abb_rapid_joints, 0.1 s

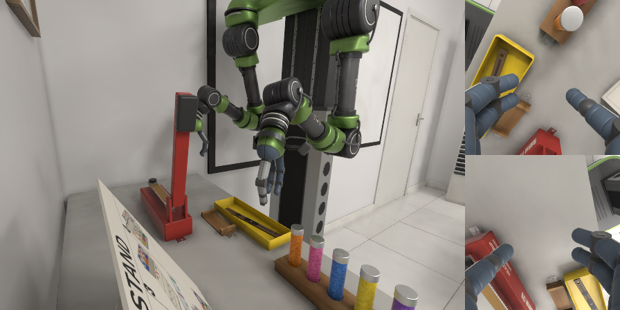R joints -3 -29 145 -18 -80 -155, 319 -242 968, -1 0 -100, -91 42 0, 62, tips 0 -40 146, 12 39 146, -12 39 147. L joints -5 -13 133 -16 -83 -158, 414 222 968, 0 0 -100, 94 34 0, 50, tips 0 34 145, 12 -33 146, -12 -33 147. Torso joints 683. Base. Camera 820 524 1176, -67 -71 -23, -73 68 2
T_ROB_R: MoveAbsJ [-2.8,-29.1,144.7,-17.5,-79.6,-155.2], vmax, fine, tool0;
T_ROB_R: g_MoveTo 62.2;
T_ROB_R: Set_thumb [0.0,-40.3,145.8];
T_ROB_R: Set_index [11.5,39.1,146.5];
T_ROB_R: Set_middle [-11.5,39.1,146.8];
T_ROB_L: MoveAbsJ [-5.1,-12.8,133.2,-16.0,-83.4,-158.3], vmax, fine, tool0;
T_ROB_L: g_MoveTo 49.9;
T_ROB_L: Set_thumb [0.0,34.1,145.2];
T_ROB_L: Set_index [11.5,-33.1,146.2];
T_ROB_L: Set_middle [-11.5,-32.7,146.6];
Set_torso [682.6];
Set_base [0.0,0.0,0.0];

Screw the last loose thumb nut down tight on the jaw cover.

Stop;
